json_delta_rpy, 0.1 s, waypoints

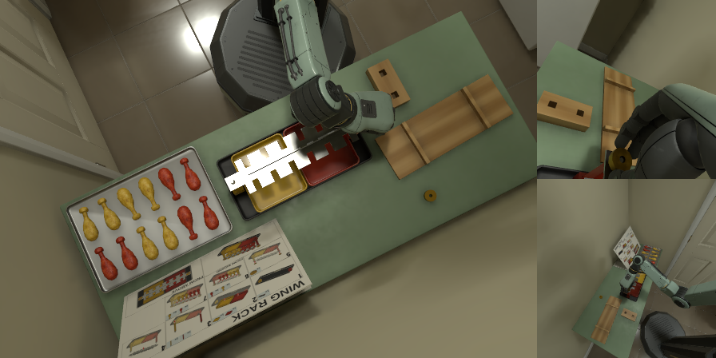R 422 301 1015, 0 -1 -100, -39 92 -1, 25, tips 19 34 149, 30 78 150, 8 77 150, -14 48 80. Base. Camera 720 199 2028, -11 -5 -99, -31 95 -1

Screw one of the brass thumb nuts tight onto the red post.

{"arm": {"position": {"x": -1.0, "y": -0.1, "z": 0.0}, "rotation": {"roll": 0.0, "pitch": 0.0, "yaw": -11.2}, "grip": 0.18, "thumb": {"thumb_x": 0.8, "thumb_y": 3.2, "thumb_z": -0.4}, "index": {"index_x": 0.6, "index_y": -1.1, "index_z": 0.1}, "middle": {"middle_x": 0.0, "middle_y": -3.1, "middle_z": -0.1}, "ring": {"ring_x": 0.0, "ring_y": 0.2, "ring_z": -0.4}}}
